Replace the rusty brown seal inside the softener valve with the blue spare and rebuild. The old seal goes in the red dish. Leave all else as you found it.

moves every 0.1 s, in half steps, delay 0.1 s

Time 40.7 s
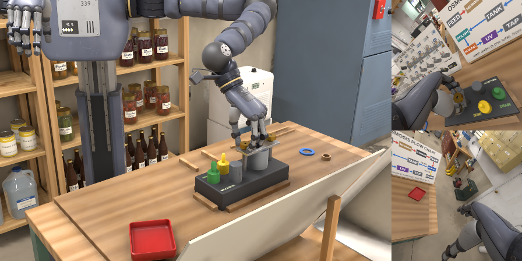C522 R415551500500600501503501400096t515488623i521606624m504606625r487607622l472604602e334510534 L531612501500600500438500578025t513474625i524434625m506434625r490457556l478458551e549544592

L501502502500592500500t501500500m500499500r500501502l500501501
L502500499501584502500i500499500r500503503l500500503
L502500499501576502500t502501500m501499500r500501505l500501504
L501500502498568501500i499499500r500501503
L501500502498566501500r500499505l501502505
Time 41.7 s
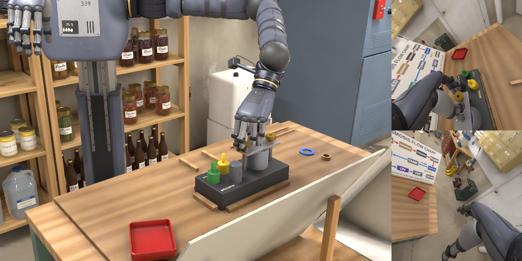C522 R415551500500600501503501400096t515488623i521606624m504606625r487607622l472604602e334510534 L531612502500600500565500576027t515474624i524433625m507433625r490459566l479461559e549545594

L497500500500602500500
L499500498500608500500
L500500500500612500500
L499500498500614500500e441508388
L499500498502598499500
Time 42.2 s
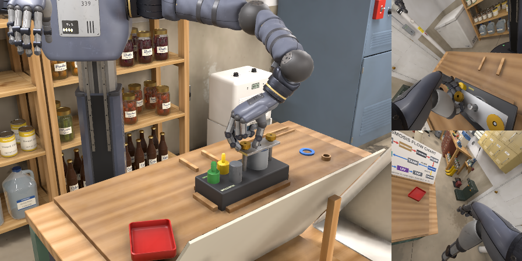C522 R415551500499600501503501400096t515488623i521606624m504606625r487607622l472604602e334510534 L531612502499600499599501488027t515475624i524433625m507433625r490460566l478461559e539549569

L500496500502554499500
hold
L503500503502502499500
hold
hold
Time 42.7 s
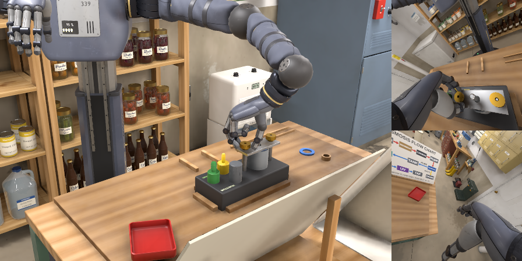C522 R415550501499600500504500400096t515488623i521606624m504606625r487607622l472604602e334510534 L531612502499600500593501464027t515475624i524433625m507433625r490460566l478461559e534549562

L499500498500498497500t500494500i500505500m500505500
L500500500499494498500
L501500502500488500500i500505500m500506500
L501500502500476500500t500497499i500503499m500502499
L501500502499442498500t502489497i499506498m499505497r500500498l500500498e537490552
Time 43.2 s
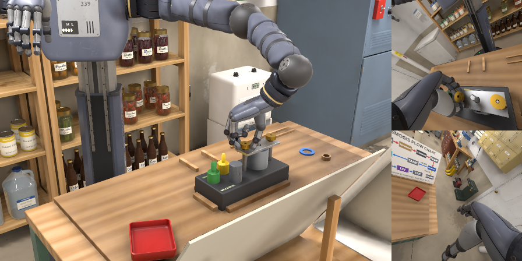C522 R415551500500600501503501400096t515488623i521606624m504606625r487607622l472604602e334510534 L531612501500600500596500473020t514472625i524436626m507436626r490460566l478461559e536549565

L501500502499408498500t503481494i499509497m499508496r500500497l501500497
L503500503500390500500t504479493i498510497m499509496
L500498503498388501500i498511497r500500497l501499497
L500498503498394501500r500500497
L498500501497402500500l500500498
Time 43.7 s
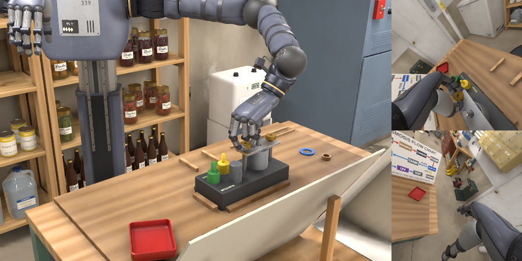C522 R415551500499600501504501400096t515488623i521606624m504606625r487607622l472604602e334510534 L531612502501600501579499561017t514469624i524436626m505438625r490460562l479460555e548546589

L498500501499412498500i498512496r500500497l500500498
L497498503498424501500
L498500501498432501500m500508497r500499497l500499498
L497500500500434500500
L496498501499434498500
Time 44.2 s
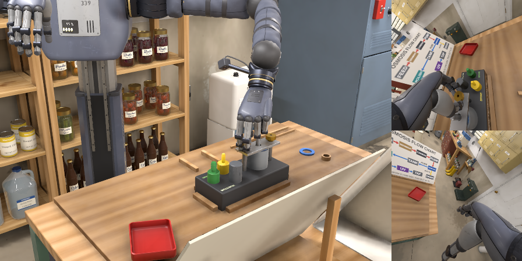C522 R415551500499600501503501400096t515488623i521606624m504606625r487607622l472604602e334510534 L531612502500600501521499598017t513469624i524436625m505438625r490459558l479460552e550544601

L497498500499432498500t505481494r500499498l500499499
L497500500500432500500
L497500500500424500500e497498474
L496498498500414500500r499498499
L497498497500404497500
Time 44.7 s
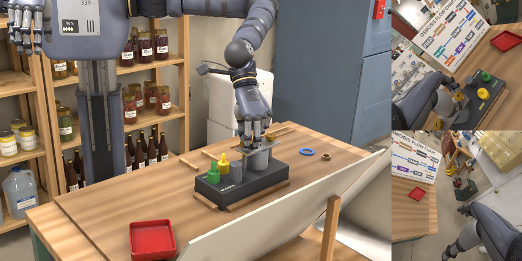C522 R415550500499600500504500400096t515488623i521606624m504606625r487607622l472604602e334510534 L531612502499600500455500589017t514469624i524436625m505438625r490458556l478459551e550543597

L497500497500396497500e482508420
L497498497502388499500
L499498496502386499500
L499498496502402499500e463506412
L497498497502446499500t506480494m500506498
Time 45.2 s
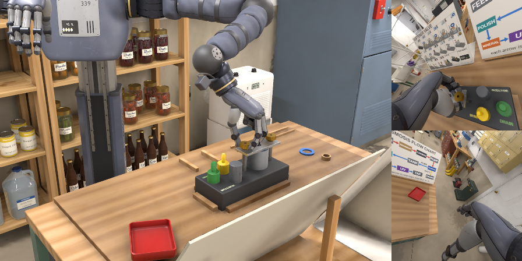C522 R415551500500600500503501400096t515488623i521606624m504606625r487607622l472604602e334510534 L531612502500600500401500515017t513470624i524437625m505439625r490457556l478458551e543546576

L500498497502482499500
L500498497
hold
Lt504487496i499507498m500504498
L500500497502504499500t500498500i500501500m500501500
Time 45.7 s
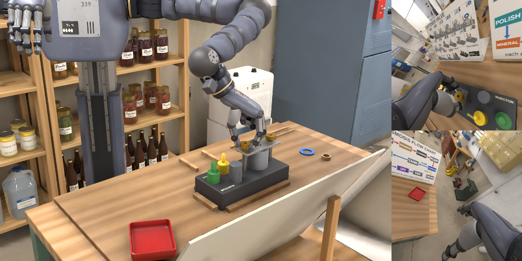C522 R415550500500600500503500400096t515488623i521606624m504606625r487607622l472604602e334510534 L531612502500600500400500507017t513470624i524437625m505438625r490457556l478458551e542546574

L500498497500508500500t500501500i500499500m500499500
L500498497500514500500t500502500i500498500m500497500
L500500497500532500500t500503500i500497500m500496500
L499500498501570502500i500497500
L501500502503600500500
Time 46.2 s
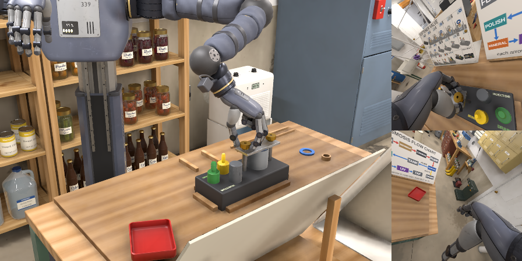C522 R415551500500600501503501400096t515488623i521606624m504606625r487607622l472604602e334511534 L531612501500600500406500535025t513474625i524433626m505434625r490457556l478458551e545545580

L501500504500612500500t501501500m500499500r500501501l500501501
L501500504500610500500r500501502l500501504
L500500503500598500500t501500500m501499500r500502506l500501503
L500500500498588501500t501500500r500500504
L502500499498580501500t501500500r500501502l501502503
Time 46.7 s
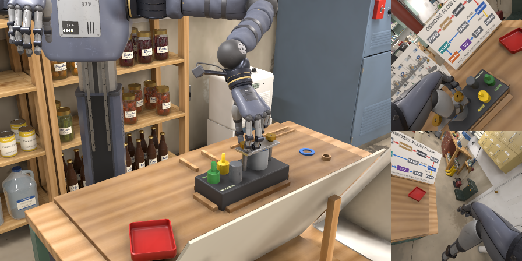C522 R415551500500600501503501400096t515488623i521606624m504606625r487607622l472604602e334511534 L531612502500600501472499596027t514474625i524432625m506433625r490459561l478460554e550544599

L502498499498574501500m500499500r500500502e504492515
L501498502501568502500l501501503
L503498500500566500500r500500502
L502502499500566500500r500500502l501500502
L500500497498568501500r500500502
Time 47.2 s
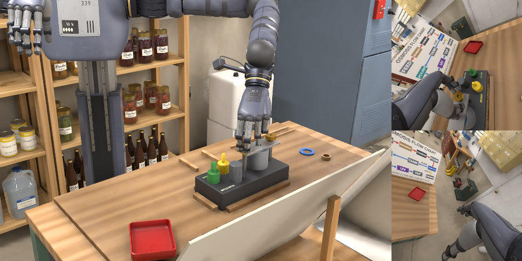C522 R415551500500600501504501400096t515488623i521606624m504606625r487607622l472604602e334510534 L531612502501600501534499594027t515474625i524432625m506432625r490459563l479461558e550543599

L499500498498570501500r500500502
L498498501500578500500
L498498501500590500500r500501501
L499498498500600500500r500501501
L499502498500608500500
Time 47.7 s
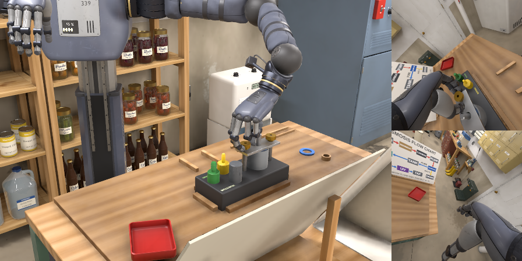C522 R415551500500600500503500400096t515488623i521606624m504606625r487607622l472604602e334510534 L531612502501600500590499544027t515474625i524432625m506432625r490459566l479462559e547547585

L499500498500614500500
L499500498500614500500e440506387
L497500500502588499500
L500496500502544499500
hold
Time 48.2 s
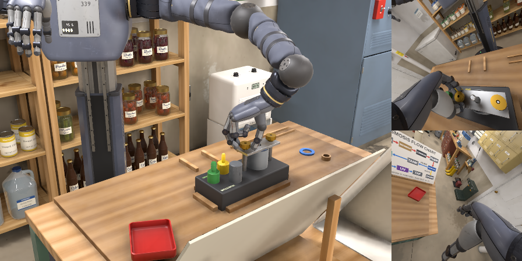C522 R415551500500600501503501400096t515488623i521606624m504606625r487607622l472604602e334510534 L531612501499600500594501465027t515474625i524432625m506432625r490460566l479462559e535549563

hold
hold
hold
Lt500495500i500505500m500505500
L497500500502496499500t500494500
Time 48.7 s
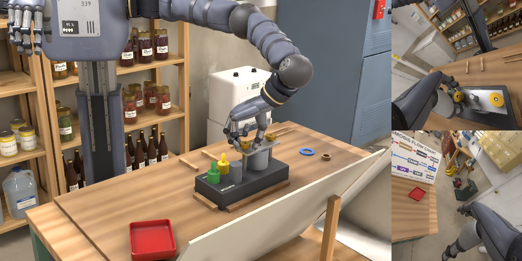C522 R415551500500600501504501400096t515488623i521606624m504606625r487607622l472604602e334510534 L531612502500600500594500465025t515474625i524433626m506433625r490460566l479462559e535549563

L498500501500488500500i500506500m500505500
L500500500499476498500t501500500i499500500m500506500
L500502500499442498500t501498499i499502499m500501499e535492554
L500502500500408500500t502490497i499505498m500504498r500500499l500499500
L503500503500390500500t502482495i499510497m500506497r500500497l500499498
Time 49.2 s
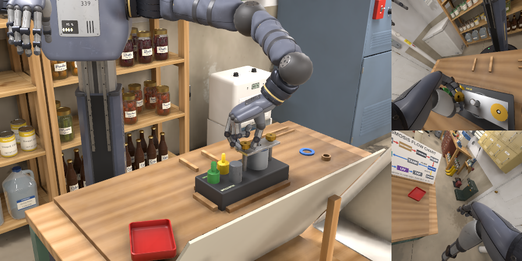C522 R415551500500600501503501400096t515488623i521606624m504606625r487607622l472604602e334510534 L531612501501600501600499505020t514471624i524436625m506438625r490460566l479461559e541548573

L501498504498388501500t503477493i499511497m500508497l501500497
L500498503498394501500r500500497l501500497
L498498504497402500500t505480494i498511497m499509497r500500497l501500497
L497498503499412498500t506481494i497512496m499509496r500500497
L497500503500424500500r500500497l500500498
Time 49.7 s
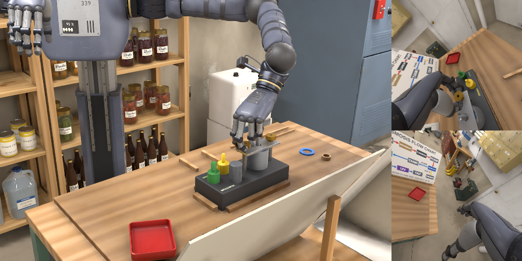C522 R415551500500600501503501400096t515488623i521606624m504606625r487607622l472604602e334510534 L531612502501600501556499583017t512469624i524437626m506438625r490460561l479461555e550545596

L496500501498430501500
L496498501497432500500r500499497l500499498
L496498501499434498500
L496500501500434500500
L496500501500432500500t507480493r500499498l500499499
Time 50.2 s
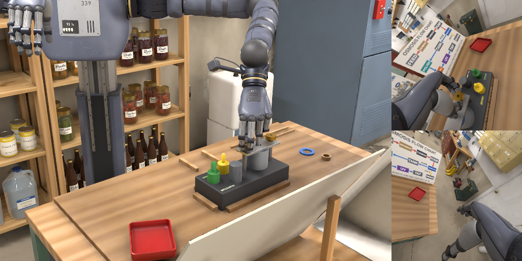C522 R415551500499600501504501400096t515488623i521606624m504606625r487607622l472604602e334510534 L531612502500600501497499600017t512469624i524437625m506438625r490459558l479460552e550544601

L496498498500424500500e498498476
L496498498499414498500
L496498498500404497500r499499499l500499499
L496498498500396497500e480506418
L496498495500388497500
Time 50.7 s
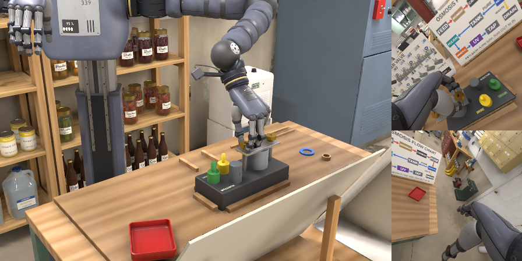C522 R415551501499600500504501400096t515488623i521606624m504606625r487607622l472604602e334510534 L531612502499600500425499567017t514469624i524436625m506438625r490458556l478458551e548545590

L498498494500386497500
L497498497500402497500
L497498497500446497500
L499498496500482500500
hold
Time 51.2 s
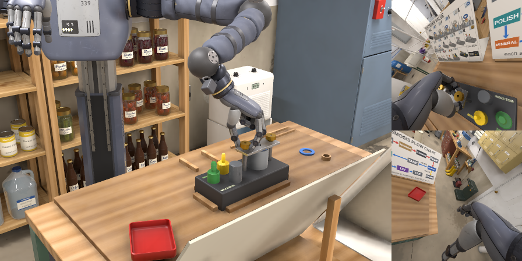C522 R415551500500600501504501400096t515488623i521606624m504606625r487607622l472604602e334510534 L531612502500600500400500507017t513469624i524436625m506439625r490458556l478458551e542547574

hold
L499498496502504499500t504488497i499508498m500504498
L499498496502506499500t501498500i500501500m500501500e501494502
L499498496500512500500t500501500i500499500m500499500e503490503
L500498497500524500500t500502500i500498500m500498500
